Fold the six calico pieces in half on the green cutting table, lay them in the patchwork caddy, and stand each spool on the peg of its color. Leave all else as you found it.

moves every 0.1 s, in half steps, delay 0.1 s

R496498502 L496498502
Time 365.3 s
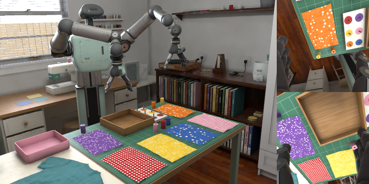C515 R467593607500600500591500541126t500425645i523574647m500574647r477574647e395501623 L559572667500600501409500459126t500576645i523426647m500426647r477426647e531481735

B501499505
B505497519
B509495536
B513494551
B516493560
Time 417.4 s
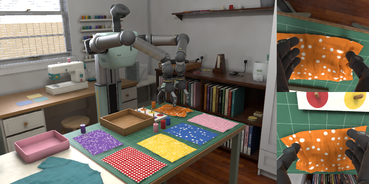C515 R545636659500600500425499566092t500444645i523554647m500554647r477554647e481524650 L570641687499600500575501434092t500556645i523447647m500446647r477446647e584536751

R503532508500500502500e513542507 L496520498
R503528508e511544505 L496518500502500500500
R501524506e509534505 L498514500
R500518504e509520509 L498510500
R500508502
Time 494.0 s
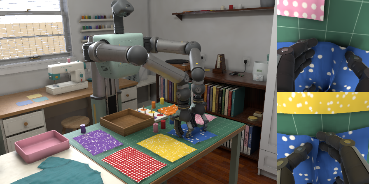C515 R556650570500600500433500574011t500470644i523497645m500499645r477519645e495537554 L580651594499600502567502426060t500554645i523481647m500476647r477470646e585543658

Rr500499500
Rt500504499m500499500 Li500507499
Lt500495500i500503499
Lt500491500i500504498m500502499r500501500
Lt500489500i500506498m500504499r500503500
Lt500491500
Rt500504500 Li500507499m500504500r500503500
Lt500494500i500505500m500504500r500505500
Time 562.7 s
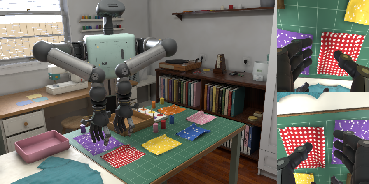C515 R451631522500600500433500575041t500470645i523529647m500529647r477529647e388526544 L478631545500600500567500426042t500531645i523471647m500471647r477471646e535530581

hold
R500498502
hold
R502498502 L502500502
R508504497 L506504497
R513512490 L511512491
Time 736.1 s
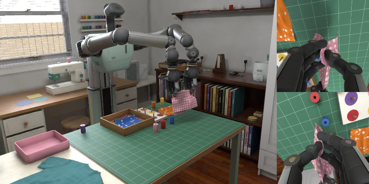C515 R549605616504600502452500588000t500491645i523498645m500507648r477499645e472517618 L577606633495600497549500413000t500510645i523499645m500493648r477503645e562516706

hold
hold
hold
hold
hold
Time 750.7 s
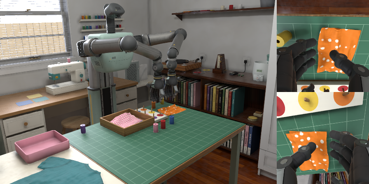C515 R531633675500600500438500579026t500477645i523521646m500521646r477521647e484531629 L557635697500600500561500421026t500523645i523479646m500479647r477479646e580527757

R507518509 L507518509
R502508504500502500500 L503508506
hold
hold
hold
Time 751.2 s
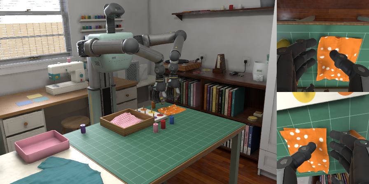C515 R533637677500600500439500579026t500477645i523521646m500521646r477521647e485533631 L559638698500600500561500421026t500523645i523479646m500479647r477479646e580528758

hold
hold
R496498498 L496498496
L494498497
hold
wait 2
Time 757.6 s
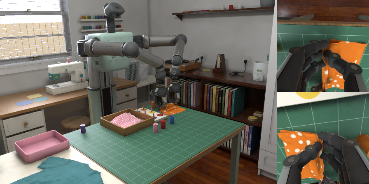C515 R536645674502600502437500578000t500489645i523500644m500506648r477497645e485538630 L561645695498600498563500422000t500510645i523502644m500493647r477502645e581536758

R503486494 L501484494
R501488494 L502488496
R500492496 L500492496
R500494498
hold
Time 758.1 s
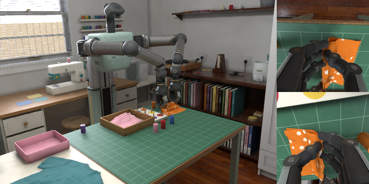C515 R537642673502600502437500578000t500489645i523500644m500506648r477497645e484536630 L561643694498600498563500422000t500510645i523502644m500493647r477503645e581535757

L498498500
hold
R496498500502500498500
R498496498 L500494498
R501492494 L502488496
R505484491 L505482491498500502500
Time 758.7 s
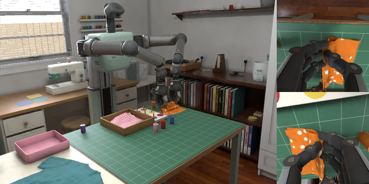C515 R537642672503600503437500578000t500489645i523500644m500506648r477497645e484536629 L562642694498600498563500422000t500510645i523502644m500493647r477503645e581534757

R507478489 L507478489
R507472489 L507472489
R507468487 L507468489
R505464489502500498500 L505464489e497478494
R503462492e493472495 L503462492
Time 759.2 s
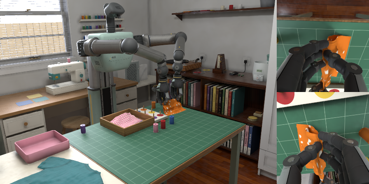C515 R540634670504600503437500578000t500489645i523500644m500506648r477497645e483531627 L564635691497600497563500422000t500510645i523502644m500493647r477503645e581530757

R501462492e496472498 L501460494
R502460496 L502458496498498502500
R500462500 L500460500
R498458500500498500500 L498460500500500500500
R496454500 L496456500
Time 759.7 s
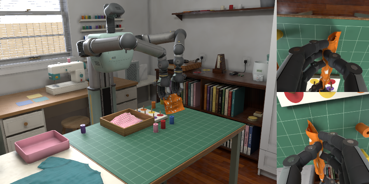C515 R540624669504600503437500577000t500489645i523500644m500506648r477497645e481524627 L565625690496600496563500423000t500510645i523502644m500493647r477503645e580525759

R496452500 L494452503
R494452503 L493450505500498500500
R493450507500498500500 L491450507e493470511
R491452507 L491454509e491460507
R491456507 L491456509e491466507
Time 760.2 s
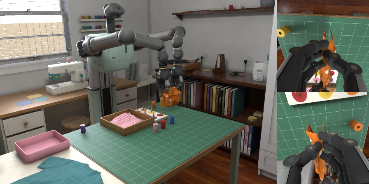C515 R539611670504600503436500577000t500489645i523500644m500506648r477497645e479517626 L564612691496600496564500423000t500510645i523502644m500493647r477503645e578518763

R493468507 L491466507
R495478505 L493476505500498500500
R496488502 L494488503
hold
R496498500 L498498500
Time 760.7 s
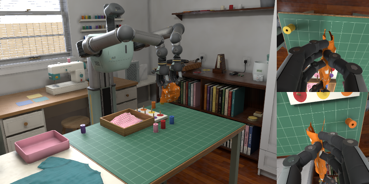C515 R539606671504600503436500577000t500489645i523500644m500506648r477497645e478514627 L563607692496600496565500424000t500510645i523502644m500493647r477503645e577515765

hold
hold
hold
hold
R493498489 L493498489
R485498476 L485496476
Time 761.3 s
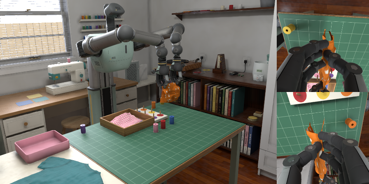C515 R538606670504600503436500577000t500489645i523500644m500506648r477497645e478514626 L563607692496600496565500424000t500510645i523502644m500493647r477503645e577515764

R477496458500498498500 L477496458
R471496445 L470496447
R466496436 L464496436
R461496430e457492457 L461496430500498500500
R461496428e453490457 L459496430
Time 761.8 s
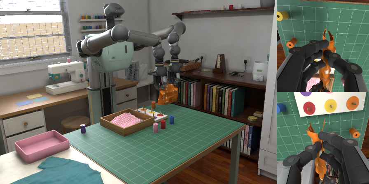C515 R531606655505600503435501576000t500489645i523500644m500506648r477497645e468512615 L556606677496600497565500424000t500510645i523502644m500493647r477503645e577513747

R461498430500498502500 L459496430
R460498432 L459496430
R462498432 L460496432e479494424
R462498432 L460496434e475494426
R460498432 L460498434500498500500e473500429
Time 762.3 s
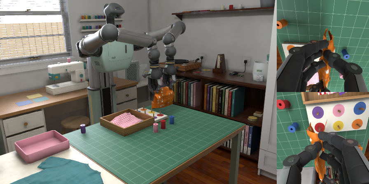C515 R521605634504600504434500576000t500489645i523500644m500506648r477496645e454511604 L544606656496600497565500424000t500510645i523502644m500493647r477503645e572511727

R460498432 L460500434e469502429
R460498434500498500500 L460498434
R460498434 L458498435
R458500433 L458500433
R458500431 L458502433498498500500
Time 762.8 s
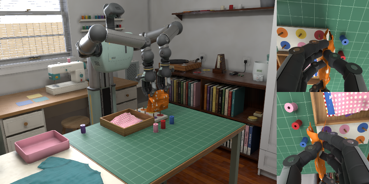C515 R510606615504600504434500575000t500489645i523500644m500506648r477496645e440511596 L534606637496600497566500425000t500510645i523502644m500493647r477503645e562512708

R458502433e456498485 L458502435
R458502436498498500500 L458500436
R461502440 L459500440500500500500
R463502444 L461502444
R463502446 L464504448
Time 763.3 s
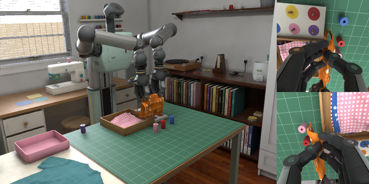C515 R499607598504600503433500574000t500489645i523500644m500506648r477496645e427512592 L523607620496600497567500425000t500510645i523502644m500493647r477503645e549514692

R466502454 L468504453498498500500
R469504459 L469504461
R474506467 L474506469
R476508471 L476508471
R477512473 L479512474
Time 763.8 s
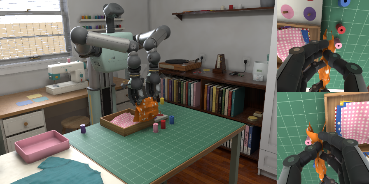C515 R492608588504600503433500574000t500489645i523500644m500506648r477496645e419514590 L516609610496600497567500426000t500510645i523502644m500493647r477503645e538517682

R479516474 L479516476
R482520480 L482520480
R484518486500500500500 L484520484
R491510493 L491512493
hold
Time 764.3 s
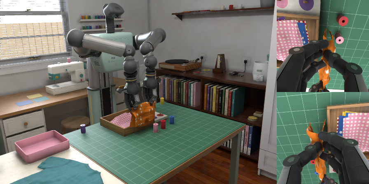C515 R488613582504600503433500574000t500489645i523500644m500506648r477496645e416516589 L511614604496600497567500426000t500510645i523502644m500493647r477503645e531521678

hold
R500498504
hold
hold
L500498504
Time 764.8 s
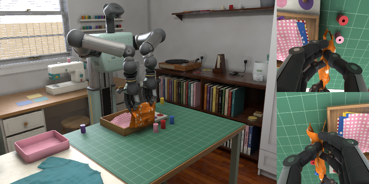C515 R488613582504600503433500574000t500489645i523500644m500506648r477496645e416516589 L511614604496600496567500426000t500510645i523502644m500493647r477503645e531521678

R500498504 L503498508
hold
hold
R500498504
hold
hold
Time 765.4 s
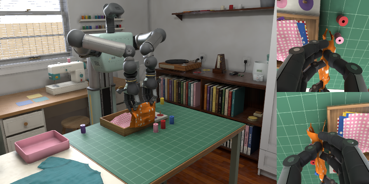C515 R488613582504600503433500574000t500489645i523500644m500506648r477496645e416516589 L512614605496600496567500426000t500510645i523502644m500493647r477503645e532521678

R494508503e506498501 L494508503
R490516503e502504500 L490518503
R489522509 L489524509
R486524516 L488526518
R484522520 L486522522e506506501
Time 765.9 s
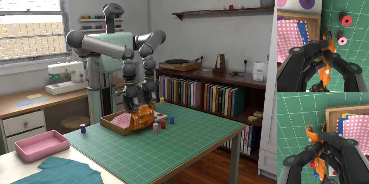C515 R485619584504600503433500574000t500489645i523500644m500506648r477496645e415518589 L509619607496600496567500426000t500510645i523502644m500493647r477503645e532524678

R484516522 L485516524
R481512526 L481512526
R477512527 L477512529
R477510529 L477510527
R477510529 L477510529
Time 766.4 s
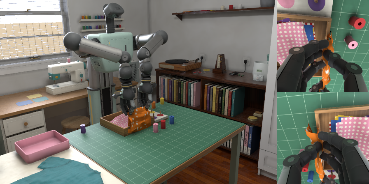C515 R480623590504600503433500574000t500489645i523500644m500506648r477496645e410520588 L504623613496600496567500426000t500510645i523502644m500493647r477503645e535525679

R477510529 L477512529
R479512527 L477512527
R477514527 L479514527
R477514527 L479514527
R479514525 L479516527
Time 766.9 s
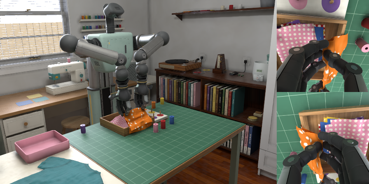C515 R475626596504600503433500574000t500489645i523500644m500506648r477496645e405523588 L498627619496600496567500426000t500510645i523502644m500493647r477503645e538527680

R479516525 L479516527
R481516526 L481516524
R481516524e492508499 L481516524
R481516524e492506499 L481518524
R481518524e492518499 L481520524
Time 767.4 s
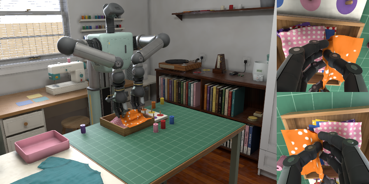C515 R469632603504600503433500574000t500489645i523500644m500506648r477496645e402525587 L492632626496600496567500426000t500510645i523502644m500493647r477503645e539530680

R481520522e488528497 L481520524
R482518522e488524497 L482518522
R482516522e490520499 L482516522
R484516520e492514499 L484516522
R484514520 L484514520
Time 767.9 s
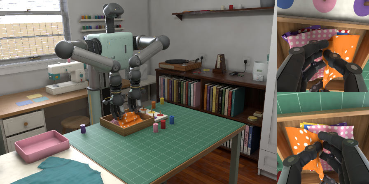C515 R464637608504600503433500574000t500489645i523500644m500506648r477496645e399531587 L488637630496600496567500426000t500510645i523502644m500493647r477503645e539534680

R484512520 L484514520
R484512520 L486514520
R486512518 L486512518
R488510516 L488510516
R489508513500498500500 L489508513
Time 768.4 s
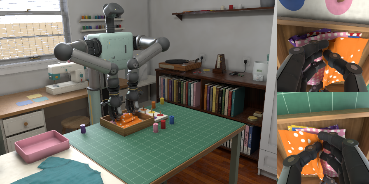C515 R460641612504600503433500574000t500489645i523500644m500506648r477496645e397533587 L484641635496600496567500426000t500510645i523502644m500493647r477503645e538536680

R493504511 L493504511
R497502508500500500500 L495502509
hold
hold
R498498502
hold
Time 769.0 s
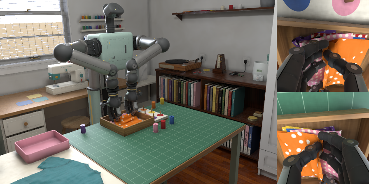C515 R459641613504600504433500574000t500489645i523500644m500506648r477496645e397534587 L483642636496600496567500426000t500510645i523502644m500493647r477503645e538537680

Rt500508496m500491496 Lt500492497i500500501m500507498
R500498504t500502498i500506502m500498498r500507502 L498498504t500498498i500493502m500501499r500493501
R498498504t500491500i500517503m500510499r500518502 L497500506t500510500i500481503m500490500r500482502
R497498506t500484500i500518501m500519498r500522501 L497500506t500517500i500476501m500483499r500479501
R497498506t500483501i500518501m500517499r500523501 L497498506t500518501i500479501m500483500r500477501
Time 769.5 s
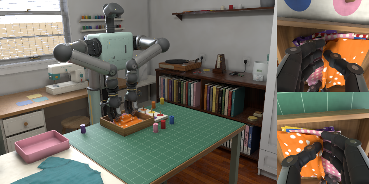C515 R459641614504600504433500574018t500481645i523515646m500517647r477513646e396534587 L482642637496600496567500426019t500519645i523484647m500482647r477487646e538537680

R497500506i500513500m500513500r500516500 L497498506i500487500
R497500506t500494500 Lt500506500
R497498506m500503500 L497500506
R497498506i500502500
R497498506 L497498506
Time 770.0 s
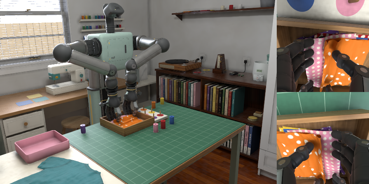C515 R458642614504600504433500574036t500472645i523525647m500526647r477525646e396534587 L482642637496600496567500426035t500527645i523474647m500474647r477474647e538538680

R497498506 L497498506
R497498506 L497498506
L497498506
R498492504 L498492504
R500486502 L500486502
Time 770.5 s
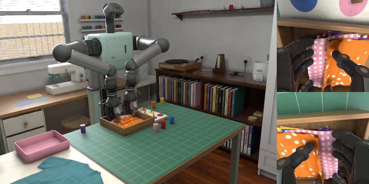C515 R457641615504600504433500574036t500472645i523526647m500526647r477526646e395534587 L481641638496600496567500426035t500527645i523474647m500474647r477474647e538537680

R500480500 L500480502502500500500
R500476500498500502500 L502476502502500498500
R502470500 L504472500
R504468500498500502500 L504468500502500498500
R505468495496500502500 L508468497504500498500
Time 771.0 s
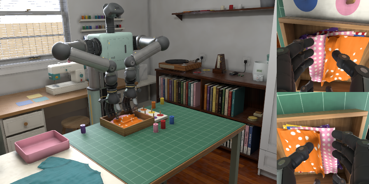C515 R458634614503600502433500574036t500472645i523526647m500526647r477526646e395531588 L482634638498600498567500426035t500527645i523474647m500474647r477474647e537533680

R509468491496500504500e518476500 L509468495504500496500
R509474491496500504500e518480500 L509474495
R507480493e512486501 L507480495502500498500
R502488498 L506488497
hold
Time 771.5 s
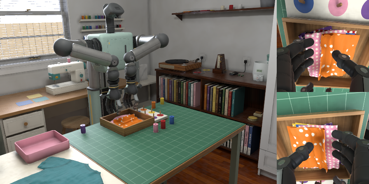C515 R459629612500600500433500574036t500472645i523526647m500526647r477526646e397526588 L484629636500600500567500426035t500527645i523474647m500474647r477474647e536529679

hold
hold
R492498497t500498500i500502500m500502500r500502500 L514498500t500502500i500499500m500499500r500499500
R480498488t500495500i500505500m500505500r500505500 L530498496t500505500i500495500m500495500r500495500
R465498478 L547496490
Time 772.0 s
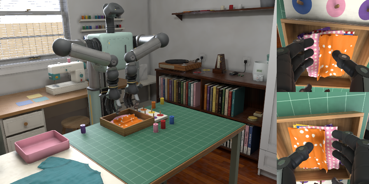C515 R456629610501600500433500574041t500470645i523529647m500529647r477528646e394527588 L488629635500600500567500426040t500530645i523472647m500472647r477472647e538529680

R452498471 L561496487
R440500467 L575496483e526488519
R436498467 L582496482
R438498469 L582496482
R438498471 L580498482
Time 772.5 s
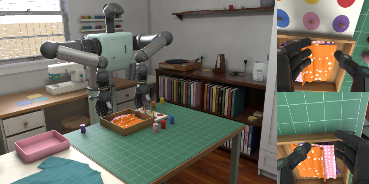C515 R442629601501600500433500574045t500468645i523531647m500531647r477531646e374531594 L507629630500600500567500426045t500532645i523469647m500469647r477469647e546526686

R443498475 L577498483
R445498478 L573498483
R449500480 L571498484
R452500484 L567500484
R454502489 L563504485
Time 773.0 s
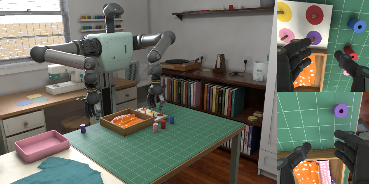C515 R427629595501600500433500574045t500468645i523531647m500531647r477531646e358537603 L526629625500600500567500426045t500532645i523469647m500469647r477469647e550526689

R453506494 L561508485
R453510497 L559512485
R454512501500500502500 L557514485
R460512505 L549514488
R467512508 L539514489
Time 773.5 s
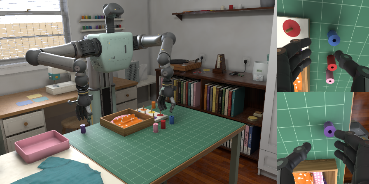C515 R415633593500600500433500574045t500468645i523531647m500531647r477531646e348542611 L542633620499600500567501426045t500532645i523469647m500469647r477469647e549530688

R475508509 L527512493
R485504506 L518508496
R493502505 L510502501
hold
R500498502
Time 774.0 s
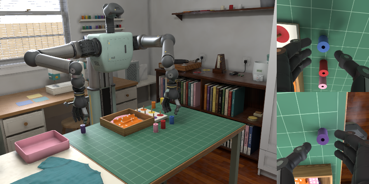C515 R411634594500600500433500574045t500468645i523531647m500531647r477531646e345543615 L546635619500600500567500426045t500532645i523469647m500469647r477469647e549532687

hold
hold
L498498502
R500500504 L498500502
R500504504 L500504502
R500508504 L500510504
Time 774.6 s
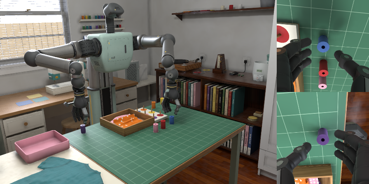C515 R412635594500600500433500574045t500468645i523531647m500531647r477531646e345543614 L546635618500600500567500426045t500532645i523469647m500469647r477469647e548532687

R500512502 L500514504
R500516502 L500518502
R500520502 L500522502
R500520502 L500522504
R498520504 L500520504
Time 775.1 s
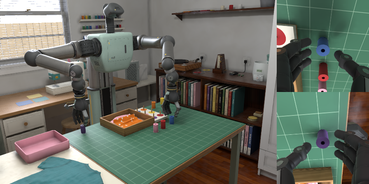C515 R412639594500600500433500574045t500468645i523531647m500531647r477531646e346543613 L546640618500600500567500426045t500532645i523469647m500469647r477469647e548536686

R500518504 L498518502
R500514504 L498516502
R500510502 L500510502
R498506502 L500506504
R500502502 L498504504
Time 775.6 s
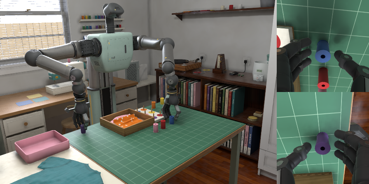C515 R412644594500600500433500574045t500468645i523531647m500531647r477531646e347543612 L546644618500600500567500426045t500532645i523469647m500469647r477469647e547538686

hold
hold
hold
Rt500504500i500496500m500496500r500497500 Lt500496500i500504500m500504500r500504500
Rt500507500i500493500m500493500r500493500 Lt500493500i500507500m500508500r500507500
Rt500510500i500490500m500490500r500490500 Lt500490500i500510500m500511500r500510500
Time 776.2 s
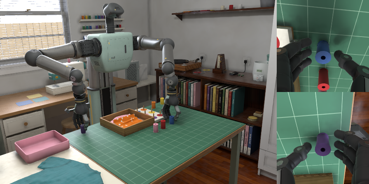C515 R412644594500600500433500574040t500470645i523528647m500528647r477528646e347543612 L546645618500600500567500426039t500530645i523472647m500473647r477472647e547539686

Rt500505500i500495500m500495500r500495500 Lt500495500i500505500m500506500r500505500
Rt500505500i500495500m500495500r500495500 Lt500495500i500505500m500505500r500505500
Rt500502500i500499500m500499500r500499500 Lt500498499i500502499m500502499r500501499
Rt500505498i500497499m500497499r500498499 Lt500494498i500503499m500504499r500503499
Rt500503500i500498500m500497500r500498500 Lt500492497i500504499m500505498r500504499
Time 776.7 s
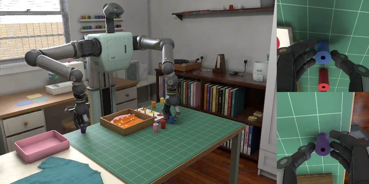C515 R412644594500600500433500574027t500477645i523521647m500521647r477521646e347543612 L546645618500600500567500426026t500523645i523480646m500479647r477479646e547539686

Rm500498500r500499500
Rt500505499i500498499m500497499r500498500 Lt500493498m500506498
Rt500508497i500496499m500495498r500497499 Lm500508498
Ri500497499 Lt500495499i500501500r500501500
Ri500497499m500493498r500497499 Lm500509498
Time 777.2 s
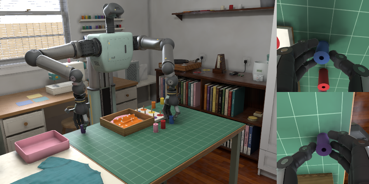C515 R412644594500600500433500574024t500480644i523517646m500522647r477518645e347543612 L546645618500600500567500426024t500520644i523483646m500478647r477483646e547539686

Rm500492498r500498500 Li500501500r500501500
Rt500505499m500491498 Lt500494499
Ri500499500
hold
R500496502 L500496504
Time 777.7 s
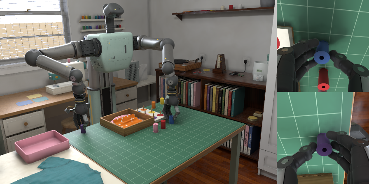C515 R412644594500600500433500574024t500480644i523515645m500522647r477516645e347543612 L546645618500600500567500426024t500520644i523484646m500478647r477483646e547539686

R500492502 L500494504i500501500m500508498r500501500
R500484502 L500488502t500496499
R500478504 L500484502i500500501m500507498r500500501
R500474504t500504499 L500480504t500498499i500499500r500499500
R502470502m500492498 L498476504r500498500
